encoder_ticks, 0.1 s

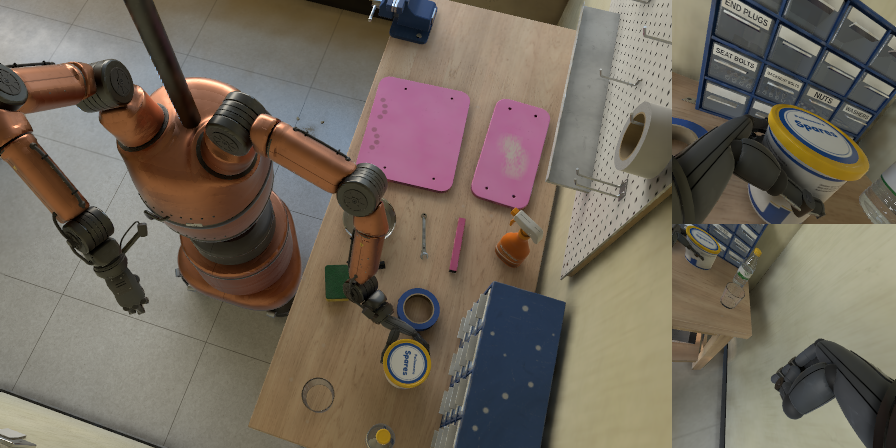R joints -15 38 23 105 -59 24 34, 462 117 320, -1 0 -100, 71 70 -1, 0, tips 18 37 67, 14 40 105, 5 36 63, -8 34 56. L joints 82 71 24 84 162 62 -124, 362 698 62, 90 32 -28, 34 -94 0, 81, tips 13 17 100, 18 -92 103, 3 -91 104, -10 -88 103. Torso joints 292. Camera 643 626 1519, -37 -13 -92, -31 95 -1
1874,2482,2306,3242,1374,2317,2431,0,18,37,67,14,40,105,5,36,63,-8,34,56,2983,2851,2320,3007,3895,2758,637,81,13,17,100,18,-92,103,3,-91,104,-10,-88,103,292

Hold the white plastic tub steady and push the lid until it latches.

1872,2483,2302,3243,1370,2312,2435,0,18,38,68,14,41,105,5,36,62,-8,33,56,2978,2856,2313,2980,3893,2741,650,81,12,13,101,18,-87,105,3,-88,104,-10,-86,103,294
